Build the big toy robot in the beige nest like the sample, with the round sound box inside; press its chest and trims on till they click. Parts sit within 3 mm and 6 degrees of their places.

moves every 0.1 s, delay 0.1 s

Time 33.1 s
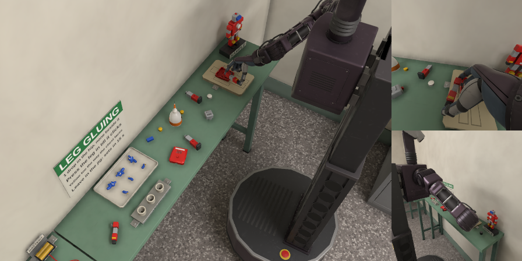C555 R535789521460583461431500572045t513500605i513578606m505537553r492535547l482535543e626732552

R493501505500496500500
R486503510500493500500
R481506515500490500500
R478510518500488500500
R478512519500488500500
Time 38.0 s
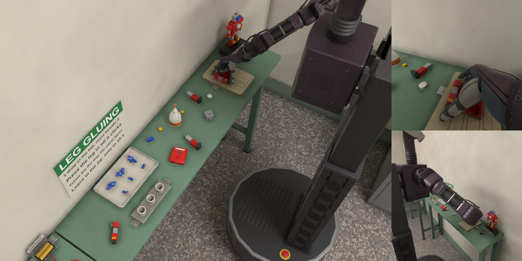C555 R525797530469580449416502554055t513493604i513585605m505537562r492534555l482533550e615731555

R485479480503502499500t500512500i500487500
R475483466504504498500t500509500i500490500e479514494
R468491457505505497500t500509500i500489500
R466498454506506497500t500511500i500488500
R471503460505506497500i500489500
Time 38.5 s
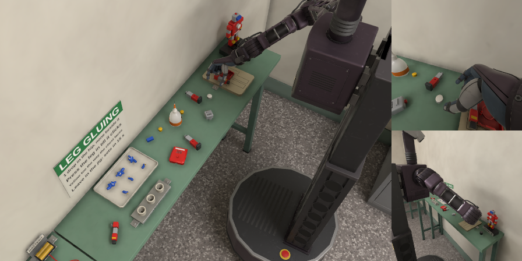C555 R513791515469585457420501560027t513511605i513564606m505537562r492534555l482533550e604739551

R480506472504504498500t500509500i500494500
R488506482502502499500t500500499i500497499
R495504491t500505499i501491498m500500499r500500499l500500499
Rt500501500i500498500m500500501r499500500l500500501
R500500499t500506499i500496499m500500499r500500499l500500499
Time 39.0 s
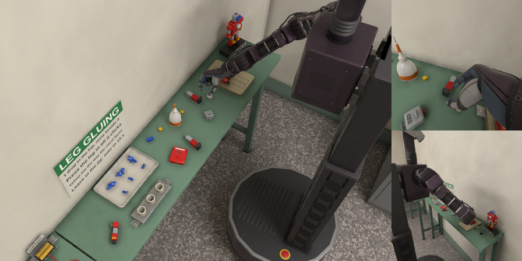C555 R507793507469587461422500563014t513519604i513554604m505537562r492534555l482533549e597745544

Rt499502500i499503501m500500501r500500501l500500501
Rt500502500
hold
Ri500501500
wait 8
R496501498
R492502496
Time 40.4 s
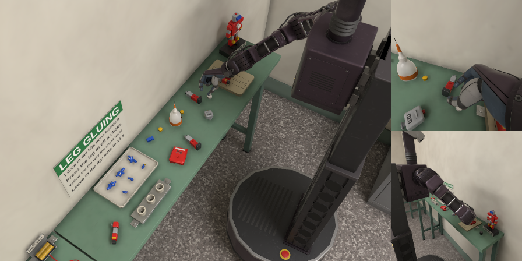C555 R507794507469586461422500563013t513521604i513557605m505537563r492534556l482533550e597746544

R487506493501501500500
R485510492
R488512494e488505492
R494513497t500501500i500499500
R499510499t500505499i501495499m500500499r500500499l500500499
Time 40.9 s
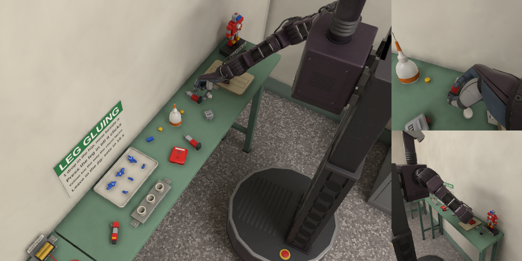C555 R502798504468587462423500563013t513521604i513557605m505537563r492534556l482533550e592748541

R500507499t499500500i500499500
R500503499t500504499i500496499
Rt500498500i499502500
Rt500503500i500497500
Rt501506499i501494499m500500498r500500498l501500498
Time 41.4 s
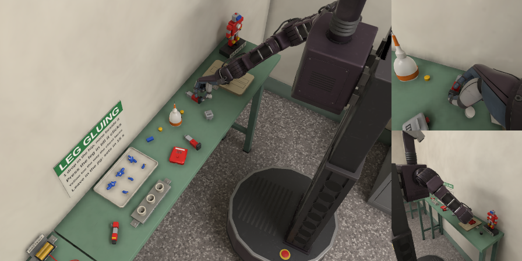C555 R502800504468587462423499563009t513524604i513554605m505537562r492534555l482533549e592749540

Rt501510498i501491498m500500497
Rr500500498
Rt500502500i500498500m500500497r500500498l500500498
Rt500501500i500499500r500500498
Rm500500497r500500498l500500498
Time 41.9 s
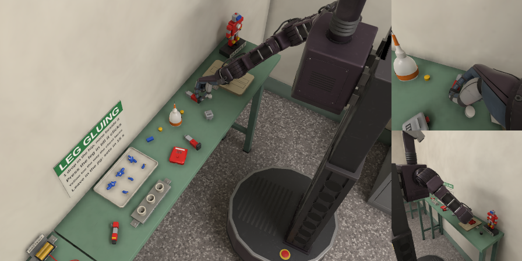C555 R502800504468587462423500563001t513529604i513549604m505537557r492534551l482533546e592749540

Rt500502500r500501498l500501499
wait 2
R500495499t500503499i500498500
R500489499
R503477501t500504499i500497499
R508469503500499500500i501495498
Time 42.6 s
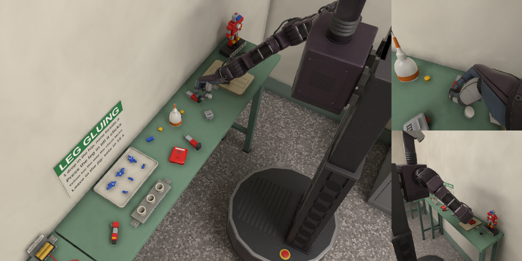C555 R502798504468587462423500563001t513529604i513549605m506537556r492535550l482534545e592748541

R521470510500498500500l500500499
R534477516500497500500t500504499e530477525
R544488522500497500500t501506498i501495498m500501499r499501499e542474525
R550495524500497500500t501508498i501494498m500501498r499501498l500501499e548471523
R552499525500497500500i501493498
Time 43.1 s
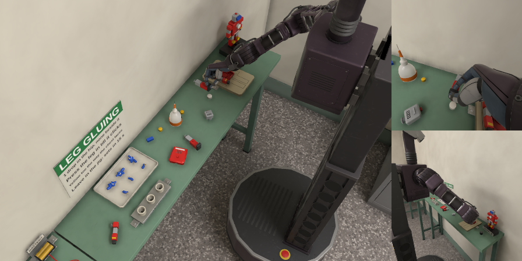C555 R516787512470587461421500561001t513530604i514548604m506537555r492535549l482534545e607737552

R553500525500497500500t500509497i501492497m500500498r500501498l500501499
R552501525500497499500i501491497l500500499
R550504525500497499500t501509497
R543509522499497500500
R535513517499497500500
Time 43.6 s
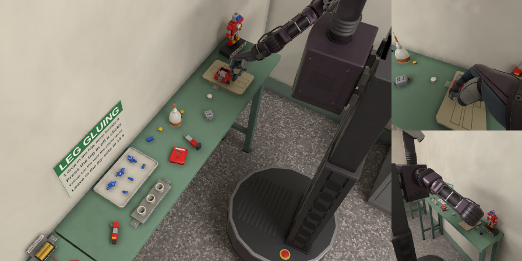C555 R541788524472587459418500557000t513530604i513548604m506537553r491536547l481535543e629721557

R524513511
R514510506
R506506503
R502503501
hold
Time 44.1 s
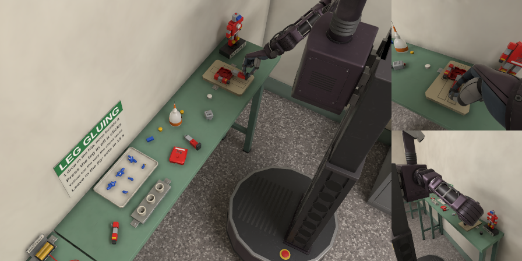C555 R550793529472586458417500555000t513530604i513548604m506537553r491536547l481535543e633718557

hold
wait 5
R498499499
hold
hold
hold
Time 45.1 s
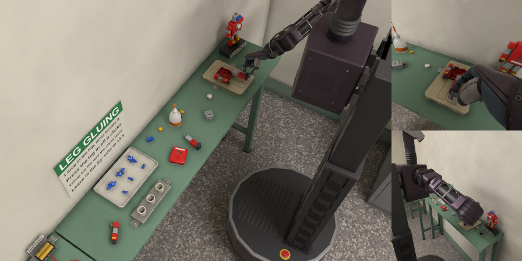C555 R550793529472587458417500555000t513530604i513548604m506537553r491536547l481535543e633718557

hold
R500501500501501500500
R500502500502502500500
R500503499
R499505499502501500500
R499506499
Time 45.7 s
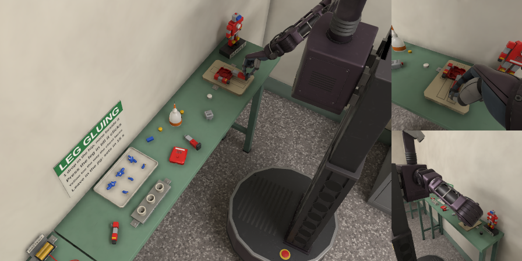C555 R550794529472587460418499557000t513530604i513548604m506537553r491536547l481535543e633719556

R500507499501501500500
R500506499
R500506499
R499504499
hold
